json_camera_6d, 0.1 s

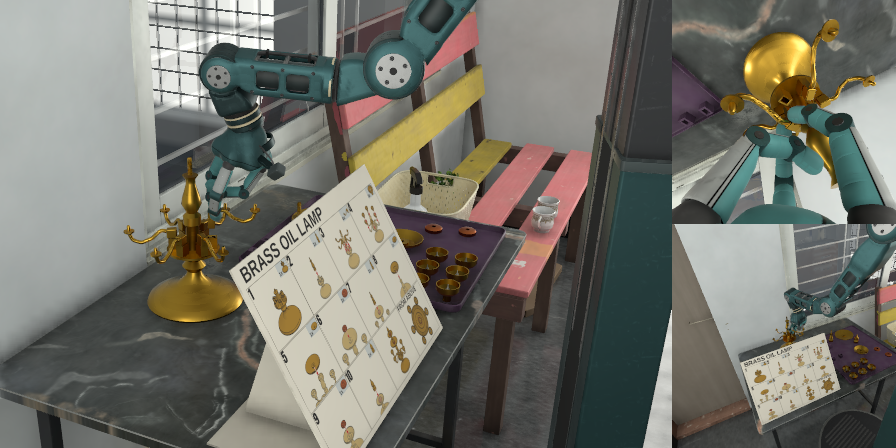R -192 -22 1430, -36 87 34, -91 -25 -33, 21, tips 0 30 106, 12 7 151, -11 6 151. Base. Camera 718, 3 -92 -40
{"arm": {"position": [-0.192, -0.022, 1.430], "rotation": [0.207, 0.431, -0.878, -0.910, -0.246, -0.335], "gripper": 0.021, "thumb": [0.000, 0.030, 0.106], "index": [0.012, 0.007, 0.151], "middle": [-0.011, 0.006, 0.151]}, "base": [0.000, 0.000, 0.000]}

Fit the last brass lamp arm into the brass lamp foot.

{"arm": {"position": [-0.193, -0.017, 1.431], "rotation": [0.215, 0.423, -0.880, -0.914, -0.230, -0.334], "gripper": 0.006, "thumb": [0.000, 0.029, 0.106], "index": [-0.006, -0.003, 0.140], "middle": [0.007, -0.004, 0.140]}, "base": [0.000, 0.000, 0.000]}
